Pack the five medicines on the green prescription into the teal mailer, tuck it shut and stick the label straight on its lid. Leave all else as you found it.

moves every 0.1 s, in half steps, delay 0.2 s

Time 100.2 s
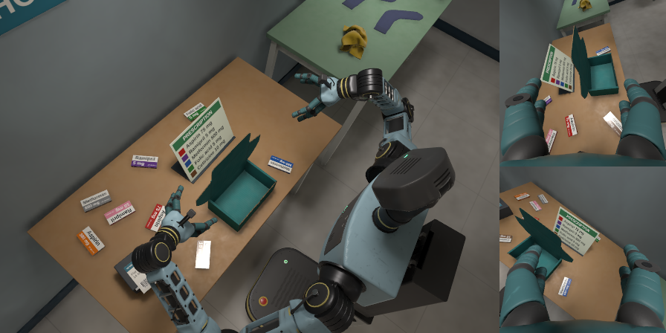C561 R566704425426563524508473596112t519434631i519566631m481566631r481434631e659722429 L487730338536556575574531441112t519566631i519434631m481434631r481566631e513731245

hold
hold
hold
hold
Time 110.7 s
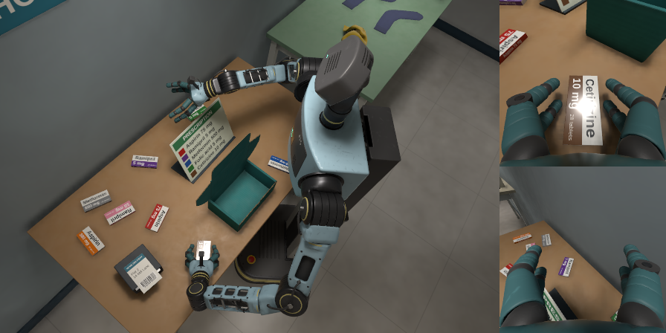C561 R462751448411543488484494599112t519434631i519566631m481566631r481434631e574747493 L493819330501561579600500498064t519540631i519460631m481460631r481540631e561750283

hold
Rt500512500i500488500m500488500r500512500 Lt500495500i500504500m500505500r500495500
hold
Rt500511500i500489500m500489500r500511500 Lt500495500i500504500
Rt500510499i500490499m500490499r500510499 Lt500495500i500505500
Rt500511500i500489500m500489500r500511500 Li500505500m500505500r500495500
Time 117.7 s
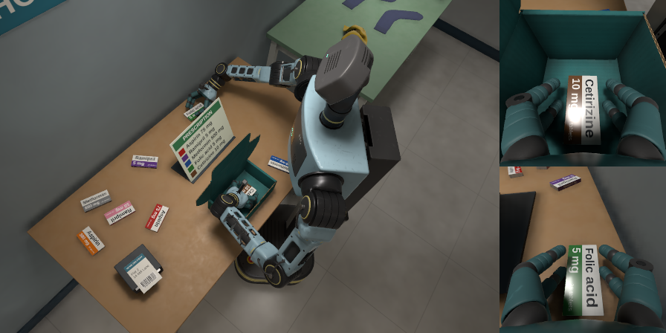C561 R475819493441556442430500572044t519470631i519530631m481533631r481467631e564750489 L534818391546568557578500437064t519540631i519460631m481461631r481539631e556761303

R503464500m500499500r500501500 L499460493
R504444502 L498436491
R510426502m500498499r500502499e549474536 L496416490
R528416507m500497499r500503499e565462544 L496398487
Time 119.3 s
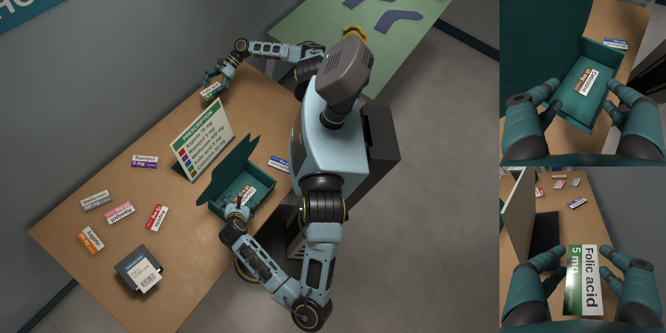C561 R494789500441556442430500572046t519469631i519531631m481532631r481468631e593734502 L521785362507567574600499492064t519540631i519460631m481460631r481540631e572737270

L441510429499456501500
L437514428499456501500
Rr500505500 L435516426499456501500
L438518424499454501500
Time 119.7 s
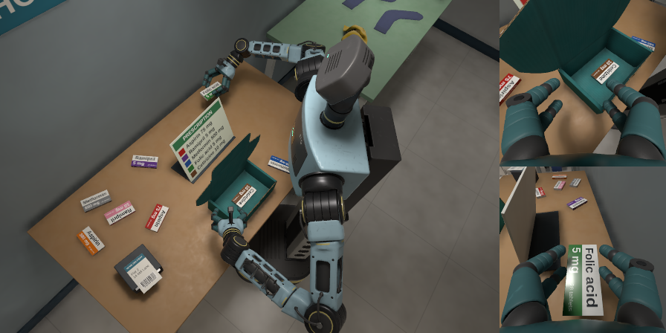C561 R494789500441556442430500572046t519469631i519531631m481532631r481468631e593734502 L512786351489567573599500516064t519540631i519460631m481460631r481540631e577729266

Rm500495500 L443520422497454500500
Rr500506499 L448522423497454500500
L455522424497456500500
Rm500494499 L463518430497462500500
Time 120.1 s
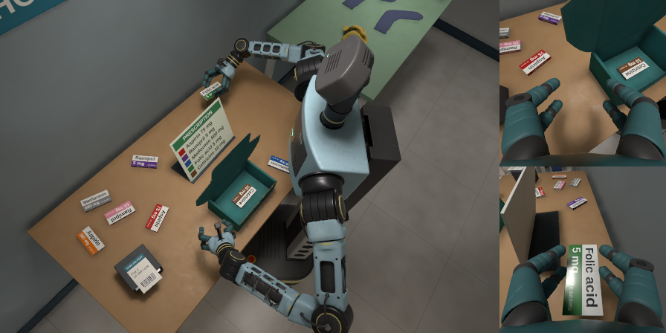C561 R494789500441556442430500572046t519469631i519531631m481532631r481468631e593734502 L499790336467568565589500545064t519540631i519460631m481460631r481540631e580727265

L473516441497468500500
L483510461499478499500
hold
hold
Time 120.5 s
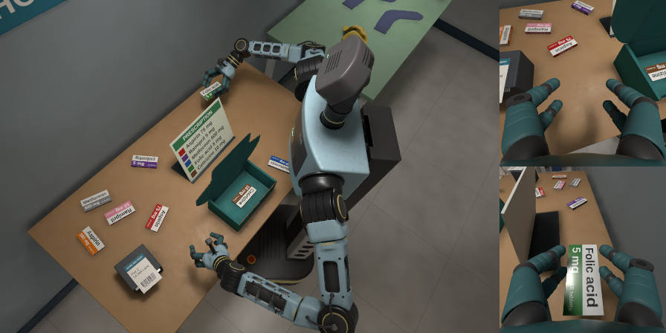C561 R494789500441556442430500572046t519469631i519531631m481532631r481468631e593734502 L494793327457569558580500560064t519540631i519460631m481460631r481540631e584727266

Rm500494499
Rr500506499
Rm500493499
hold
L503500500
hold
Rr500507499
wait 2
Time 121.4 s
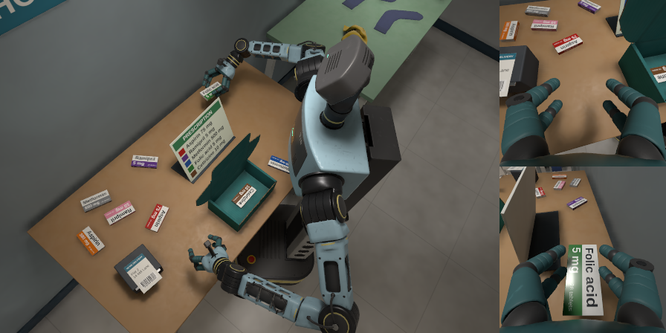C561 R494789500441556442430500572046t519469631i519531631m481532631r481468631e593734502 L494793326456569557579500561064t519540631i519460631m481460631r481540631e584727266

hold
B500502498
B500503495
L501500499 B500505492
R501498499m500492499 B500506490
B500508488
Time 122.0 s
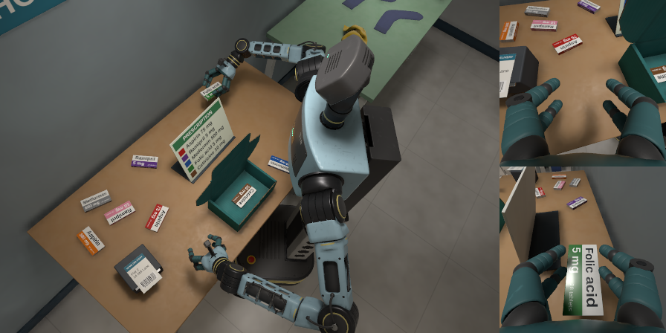C561 R495789500440556443431500573046t519469631i519531631m481532631r481468631e594734500 L493793326457569558580500560064t519540631i519460631m481460631r481540631e582727265

B500509486
B500509484
Rr500508499 B500509484
Rm500492498 B500510484
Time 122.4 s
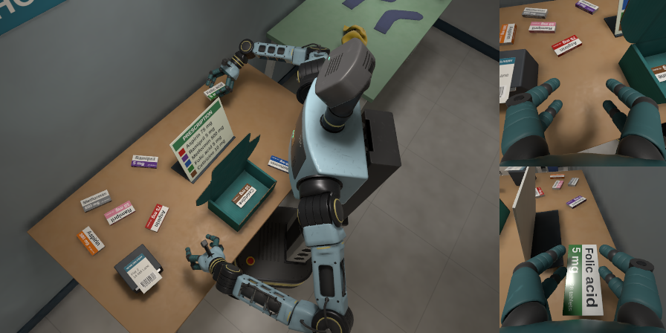C561 R499789500438556445434500575046t519469631i519531631m481532631r481468631e599734497 L491793327459569560582500557064t519540631i519460631m481460631r481540631e577727262

B499511484
B499510484
B500509485
B500508486
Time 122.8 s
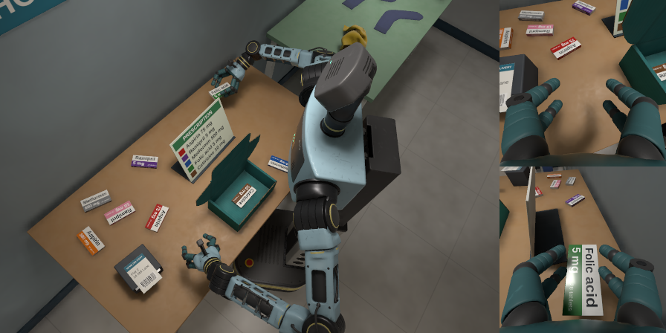C561 R505789501435556448438500578046t519469631i519531631m481532631r481468631e604734492 L488793327462569561585500553064t519540631i519460631m481460631r481540631e571727258

B500508488
Rm500492499 B500506490
B500505492
B500503494
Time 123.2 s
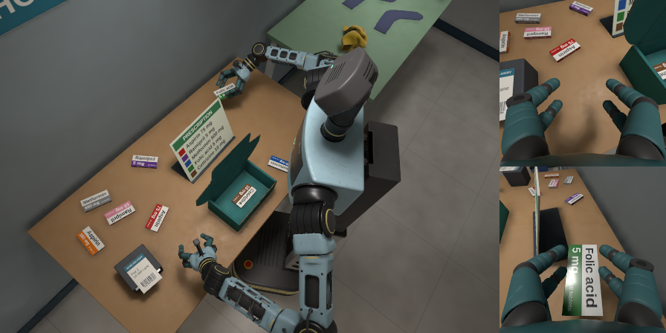C561 R510789500433556451441500581046t519469631i519531631m481532631r481468631e608734488 L486793328465569563587500549064t519540631i519460631m481460631r481540631e566727256

hold
Rr500509498 B500501499
B500502498
B500503494
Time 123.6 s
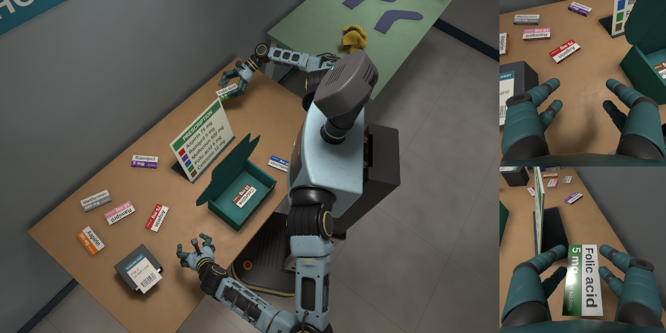C561 R511789500433556452442500581046t519469631i519531631m481532631r481468631e609734487 L485793328466569564588500548064t519540631i519460631m481460631r481540631e564727255

B500505492
Rm500492499 B500507490
Rr500508499 B500508488
B500508485
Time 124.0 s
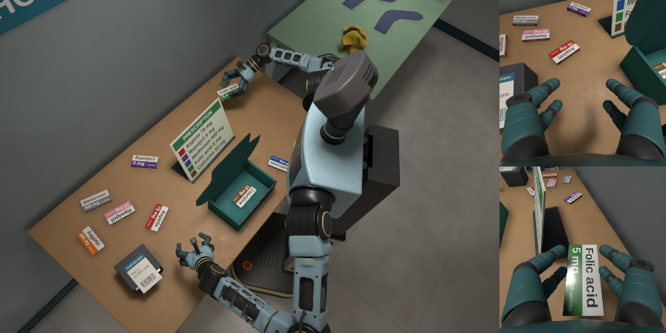C561 R514789500432556453444500583046t519469631i519531631m481532631r481469631e611734484 L484793329467569564589500546064t519540631i519460631m481460631r481540631e561727254

B500509484
B500510484
B500510484
Rm500491499 B499510484
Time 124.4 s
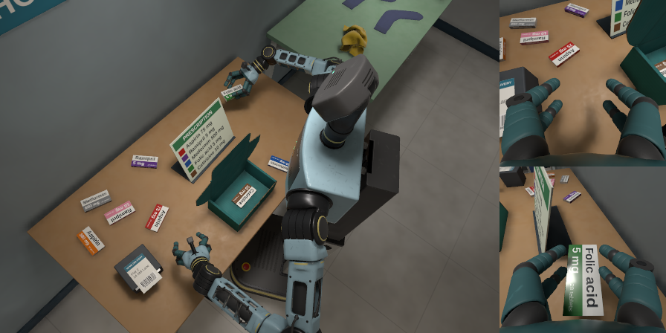C561 R518789500430556456447500585046t519469631i519531631m481532631r481468631e616734479 L481793330470569565591500542064t519540631i519460631m481460631r481540631e555727251

B499510484
B500510485
B500508486
Rr500509499 B500507488
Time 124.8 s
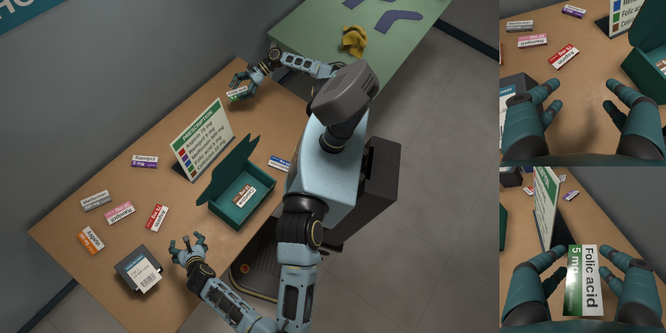C561 R524789499428556460451500587046t519469631i519531631m481532631r481468631e620734474 L479793331473569567593500538064t519540631i519460631m481460631r481540631e549727249

B500506491
B500505493
B500503495
Rm500491499r500509499
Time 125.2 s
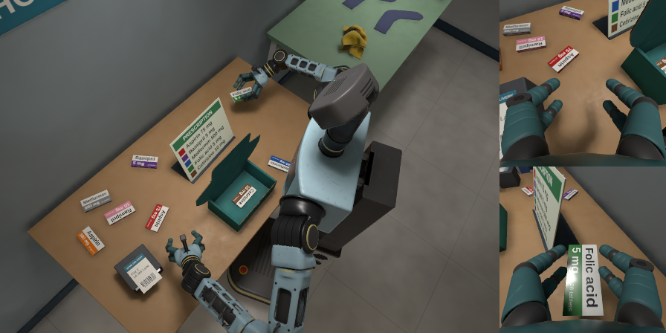C561 R528789498426556462454500589046t519469631i519531631m481532631r481468631e623734470 L477793331475569568594500535064t519540631i519460631m481460631r481540631e544727248

B500500499
B500502497
B500504494
B500505491
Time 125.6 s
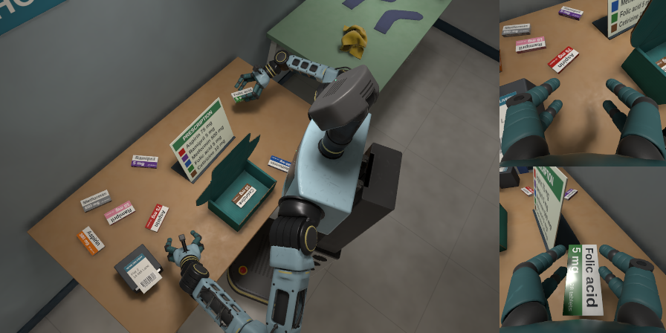C561 R529789498426556463455500589046t519469631i519531631m481532631r481468631e623734469 L476793332476569568594500534064t519540631i519460631m481460631r481540631e543727247

B500506489
B500508487
B500509486
Rm500490499 B500510485
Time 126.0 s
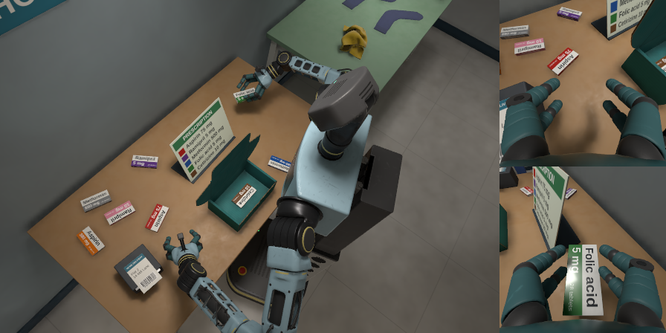C561 R532789497425556465458500591046t519469631i519531631m481532631r481468631e626734465 L475793333478569569595500531064t519540631i519460631m481460631r481540631e539727246

B500510484
B499510483
B499510484
B500510485
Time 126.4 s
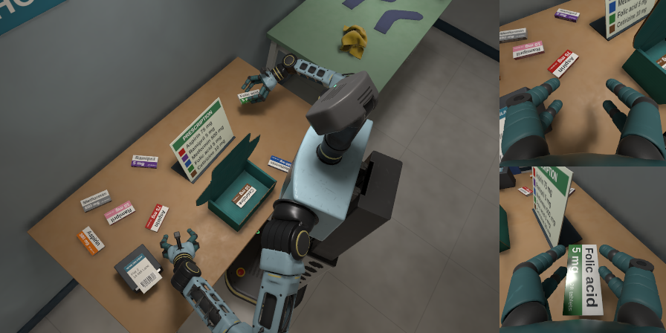C561 R537789496423556469462500592046t519469631i519531631m481532631r481468631e630734459 L472793334481569570596500527064t519540631i519460631m481460631r481540631e532727245

B500509485
B500508486
B500507489
Rm500491498 B500506491
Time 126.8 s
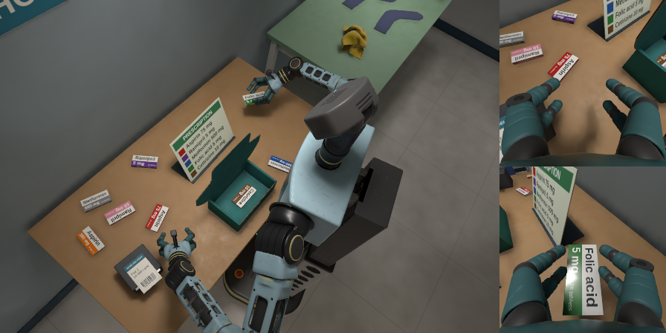C561 R543789494422556473467500594046t519469631i519531631m481531632r481468631e633734453 L470793336485569571598500522064t519540631i519460631m481460631r481540631e526727243

Rr500510498 B500504493
B500503495
hold
B500501499
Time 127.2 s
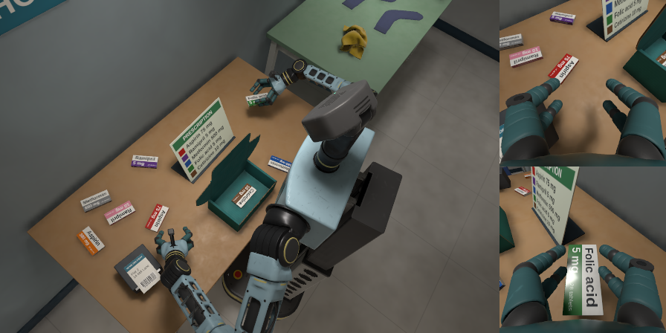C561 R545789493421556474469500595046t519469631i519531631m481532631r481468631e634734451 L468793336486569571598500520064t519540631i519460631m481460631r481540631e522727243

B500502497
B500504494
B500505491
B500507489
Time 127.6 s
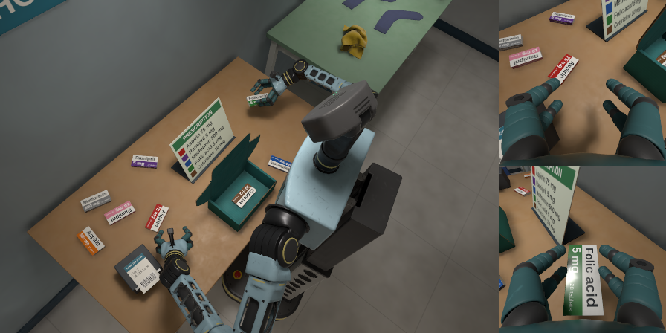C561 R546789493421556475470500595046t519469631i519531631m481532631r481469631e635734449 L468793337487569571598500519064t519540631i519460631m481460631r481540631e521727243

Rm500490498 B500508487
B500509485
B500509484
B500510484
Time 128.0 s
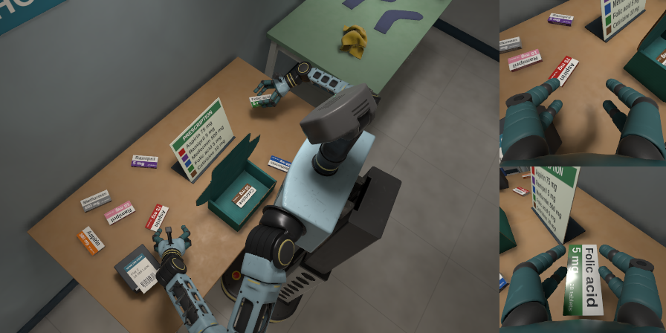C561 R549789491420556478473500596046t519469631i519531631m481532631r481469631e637734444 L466793338489569571599500515064t519540631i519460631m481460631r481540631e515727242

B500510484
B499510484
B499510484
B500509485
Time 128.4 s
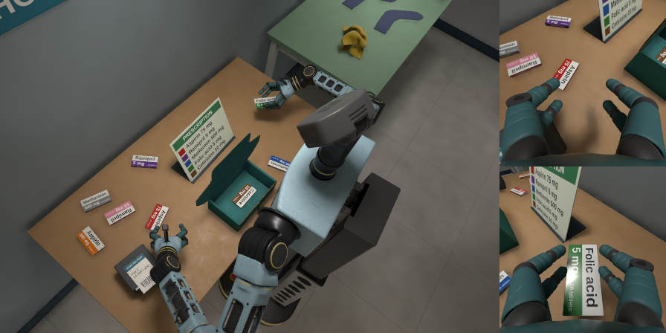C561 R554789489419556482478500597046t519469631i519531631m481532631r481468631e640734438 L464793340493569572599500510064t519540631i519460631m481460631r481540631e508727242

B500508487
B500507489
B500506491
B500504493
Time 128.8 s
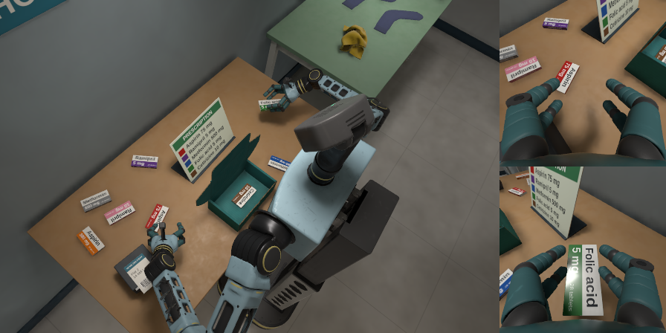C561 R559789486419556485482500598046t519469631i519531631m481532631r481468631e642734432 L462793342496569572600500506064t519540631i519460631m481460631r481540631e502727242

hold
B500501499
B500501498
B500502496
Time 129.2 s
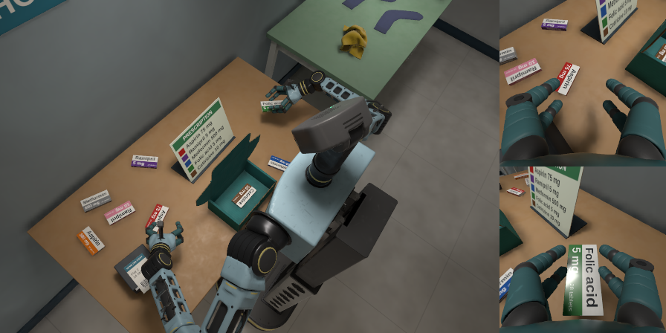C561 R560789485418556486484500599046t519469631i519531631m481532631r481468631e642734430 L461793342497569572600500505064t519540631i519460631m481460631r481540631e500727242

B500504493
B500506491
B500507489
Rm500490497 B500508487
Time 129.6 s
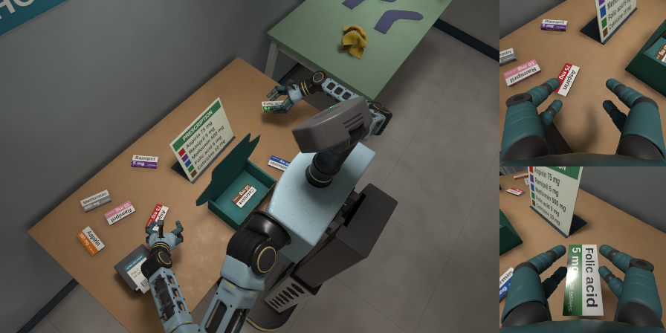C561 R562789485418556488485500599046t519469631i519531631m481532631r481468631e643734427 L461793343498569572600500503064t519540631i519460631m481460631r481540631e498727242

B500509485
B500510484
Rm500490498 B500510484
B500510484
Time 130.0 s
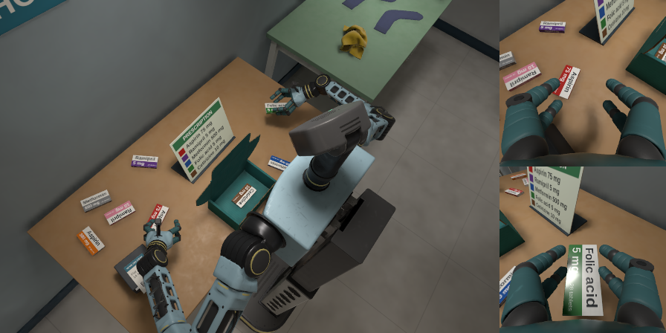C561 R567789482418556492490500599046t519469631i519531631m481532630r481468631e645734421 L459793345501569572600500498064t519540631i519460631m481460631r481540631e491727242

Rm500490499 B500510484
B500510484
B499509485
B499508487
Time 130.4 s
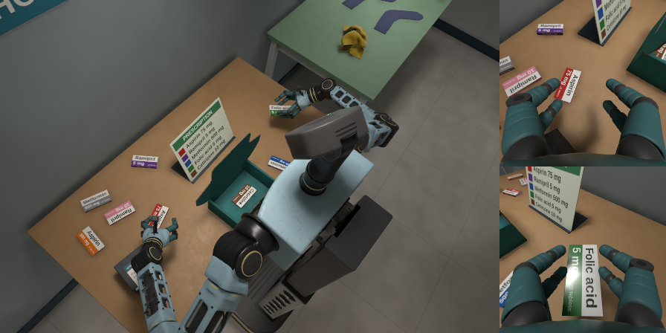C561 R571789478417556496495500600046t519469631i519531631m481532631r481468631e646734414 L456793347505569572600500493064t519540631i519460631m481460631r481540631e484727243

B500507489
Rm500490499 B500505492
B500503494
B500502496
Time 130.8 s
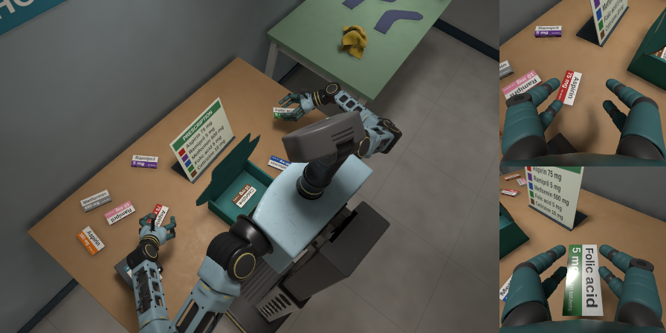C561 R574789476417556498498500600046t519469631i519531631m481532631r481468631e647734409 L455793349507569572600500490064t519540631i519460631m481460631r481540631e479727244

hold
B500501498
B500503496
B500505493
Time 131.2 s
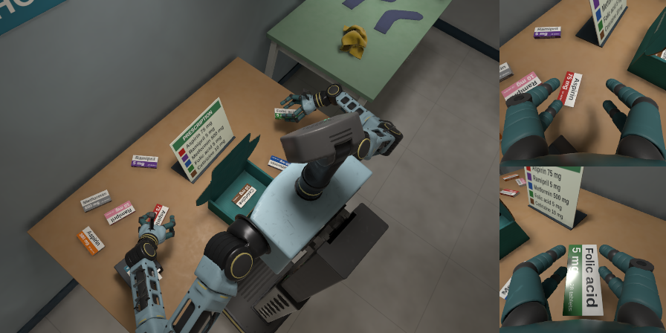C561 R575789475417556499499500600046t519469631i519531631m481532631r481468631e647734408 L455793350508569572599500489064t519540631i519460631m481460631r481540631e478727244

B500506491
B500507489
B500508487
B500509485
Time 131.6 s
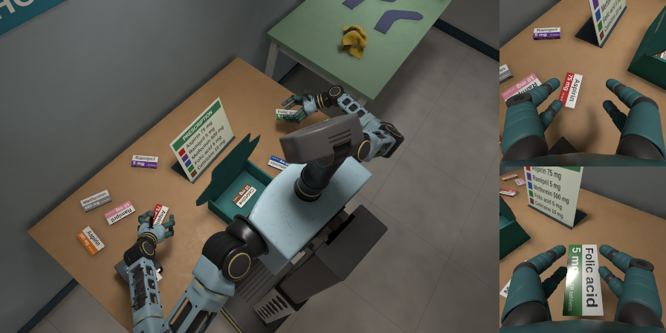C561 R577789474417556501501500600046t519469631i519531631m481532631r481468631e648734404 L454793350510569572599500487064t519540631i519460631m481460631r481540631e474727245

B500510484
B500510484
R500498497 B500510484
B500510483
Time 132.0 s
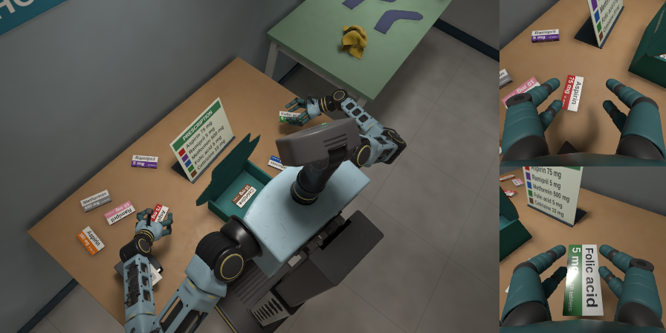C561 R581789470417556505506500600046t519469631i519531631m481532631r481468631e648734398 L452793353513569571598500482064t519540631i519460631m481460631r481540631e468727246

B500510484
B499509486
B499508487
B500507488
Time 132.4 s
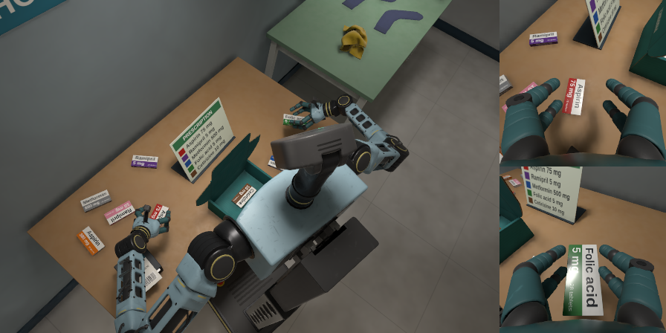C561 R585789466418556509511500599046t519469631i519531631m481532631r481468631e649734390 L451793355516569570597500478064t519540631i519460631m481460631r481540631e461727248

B500505491
B500504494
B500503496
hold
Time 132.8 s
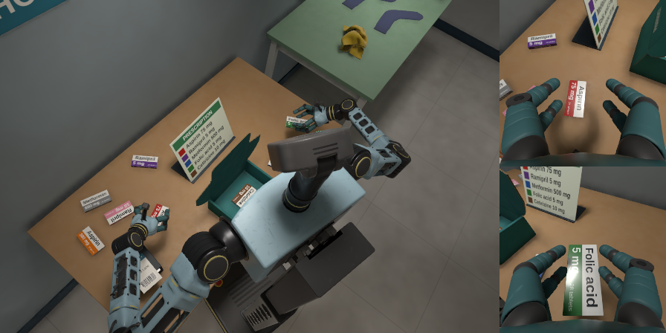C561 R587789464418556511514500599046t519469631i519531631m481532631r481468631e649734386 L450793357519569570597500475064t519540631i519460631m481460631r481540631e457727249

Rm500489498 B500501498
B500503495
B500505491
B500507488
